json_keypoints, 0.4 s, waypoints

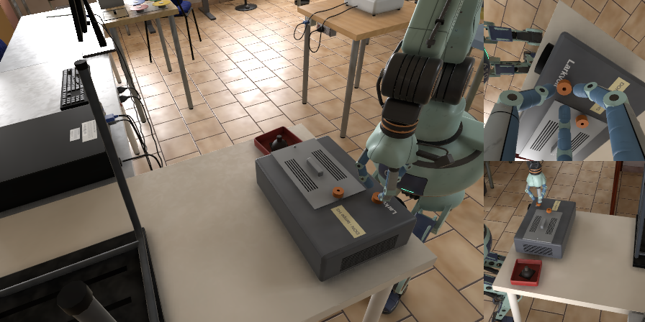R 312 59 146, 0 0 -100, 94 -35 0, 30, tips 0 -23 147, 20 11 147, -20 12 146. Base. Camera 825 254 664, -46 -60 -65, -74 67 -9
{"arm": {"points": [311.6, 59.5, 266.3, 288.6, 68.1, 146.2, 335.4, 50.8, 146.4], "thumb": [0.0, -22.9, 146.7], "index": [19.7, 11.4, 146.7], "middle": [-19.9, 11.9, 146.4]}, "base": [0.0, 0.0, 0.000]}

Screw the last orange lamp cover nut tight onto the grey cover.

{"arm": {"points": [312.3, 59.2, 240.1, 289.2, 67.9, 120.1, 336.0, 50.4, 120.2], "thumb": [0.0, -23.5, 146.7], "index": [19.9, 11.7, 146.8], "middle": [-19.6, 12.1, 146.3]}}
